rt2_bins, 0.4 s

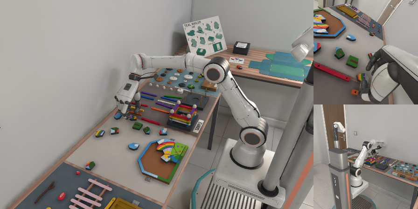R 666 141 23, -8 5 -100, 10 99 4, 19, tips 24 38 155, 24 96 157, 9 62 106, -14 57 94, -30 55 85. Camera 88 960 787, 38 -73 -57, -89 -46 -1

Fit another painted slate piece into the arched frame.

0 129 128 127 128 128 126 219 128 128 128 128 128 128 128 128 128 128 128 128 128 128 128
